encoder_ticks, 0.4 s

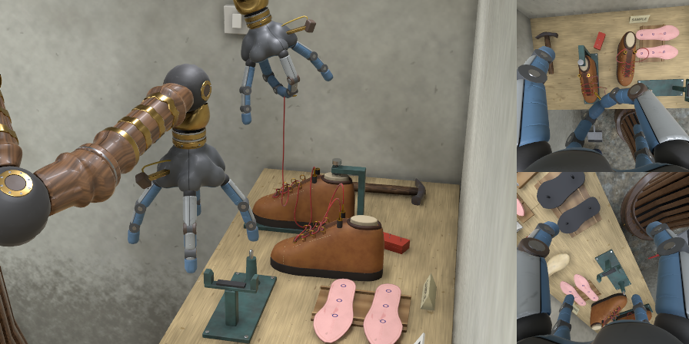R joints 73 61 -103 133 60 -101 -29, 468 -260 1074, 0 0 -100, 0 100 0, 195, tips 0 -110 179, 109 0 179, 0 109 179, -109 0 179. L joints -53 105 111 121 -70 -61 42, 672 219 1181, 34 -5 -94, 42 -89 20, 0, tips 0 8 162, 116 0 177, 1 -9 163, -115 0 177. Torso joints 546. Base. Camera 549 -1653 1790, 3 92 -39, 100 -3 -1
2875,2745,877,3566,2734,900,1721,195,0,-110,179,109,0,179,0,109,179,-109,0,179,1443,3238,3311,3427,1256,1359,2522,0,0,8,162,116,0,177,1,-9,163,-115,0,177,546,0,0,2048

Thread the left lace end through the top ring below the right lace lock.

2875,2745,878,3567,2735,900,1720,195,0,-110,179,109,0,179,0,109,179,-109,0,179,1503,3185,3422,3411,1423,1376,2575,0,0,-3,154,116,0,177,1,8,148,-115,0,178,546,0,0,2048
